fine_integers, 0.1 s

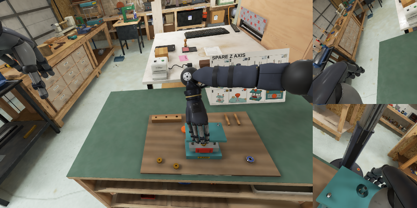R 470 -183 161, -8 -13 -99, -86 51 0, 84, tips 14 -3 124, 20 96 126, 4 96 125, -13 96 122, -27 92 108. L 584 221 497, 0 0 -100, -100 0 0, 96, tips 15 12 123, 21 -106 124, 4 -106 125, -13 -107 122, -28 -104 102. Base. Camera 188 97 646, 72 -26 -64, -44 -89 -13
47046,-18312,16130,14903,-26089,1081,8415,1430,-306,12442,2045,9589,12551,386,9629,12516,-1286,9642,12168,-2730,9156,10836,58439,22147,49661,22209,-22206,-6,9600,1509,1200,12309,2107,-10565,12424,401,-10619,12530,-1251,-10691,12154,-2811,-10438,10221,0,0,0

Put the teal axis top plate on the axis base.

46968,-18299,15816,14897,-26087,1081,6906,1516,3043,12363,2003,7949,12664,449,8506,12484,-1242,9145,12195,-2761,9313,10776,58363,22144,49697,22213,-22209,3,9600,1509,1200,12309,2107,-10565,12424,401,-10619,12530,-1252,-10691,12154,-2811,-10438,10222,7,-7,3
